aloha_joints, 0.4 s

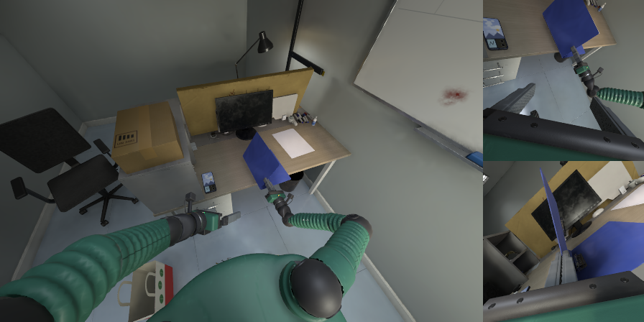R joints 79 106 37 98 106 59 -6, 566 -357 843, 100 2 0, 2 -89 -45, 1. L joints -20 6 1 146 102 29 76, 366 -53 1051, 29 -61 -73, -58 -72 38, 110. Torso joints 696. Base. Head -20 50. Camera 105 -29 1679, 60 -22 -77, -34 -94 0
[-0.342, 0.110, 0.025, 2.548, 1.773, 0.499, 1.318, 1.00, 1.377, 1.857, 0.641, 1.719, 1.855, 1.024, -0.101, 0.01, 0.696, 0.000, 0.000, 0.000, -0.349, 0.873]

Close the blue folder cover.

[-0.342, 0.110, 0.024, 2.548, 1.773, 0.499, 1.317, 1.00, 1.415, 1.906, 0.643, 1.607, 1.764, 0.992, 0.437, 0.00, 0.696, 0.000, 0.000, 0.000, -0.348, 0.873]
